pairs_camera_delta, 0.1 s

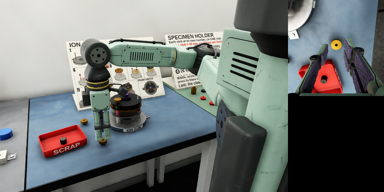R -132 109 659, -1 91 41, 30 39 -87, 33. Base. Camera 418, 1 -92 -40

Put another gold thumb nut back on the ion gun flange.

position x=+0 y=+4 z=+2 rotation rx=+0.0 ry=+0.2 rz=+0.1 | base forward=+0 left=+0 turn_left=+0.0
